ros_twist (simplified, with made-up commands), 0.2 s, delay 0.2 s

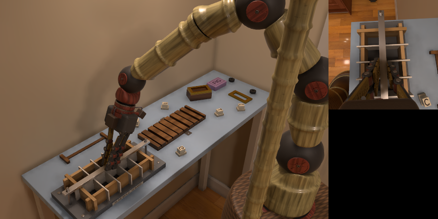R 348 456 89, -14 37 -92, 94 35 0, 18. Camera -440 662 834, 74 -37 -56, -44 -90 2

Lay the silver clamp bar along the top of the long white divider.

twist: {linear: {x: 0.001, y: -0.001, z: -0.011}, angular: {x: 0.00, y: 0.00, z: 0.00}}
gripper: {position: 0.000}
